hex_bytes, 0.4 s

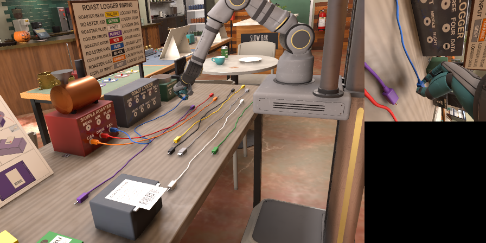R -25 402 1297, 26 82 51, -89 0 45, 3, tips 13 27 104, 13 49 105, 5 37 60. Base. Camera 448, -3 37 93, 100 8 0

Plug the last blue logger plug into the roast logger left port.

86582865658E7CA629FFF8018197FD8037F08058018037D2800800800
